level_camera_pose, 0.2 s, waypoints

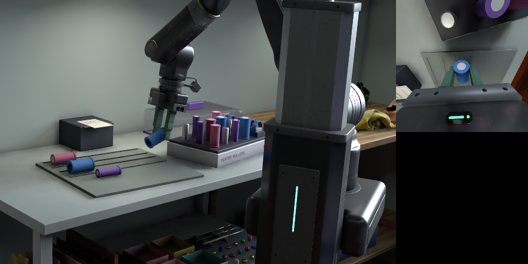R -77 435 1759, -14 98 -13, 68 0 -73, 33. Base. Camera 514, 1 23 97, 100 -6 0
R481609690486598487568500427033 B500500500

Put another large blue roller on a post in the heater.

R485602694508599508571500430000
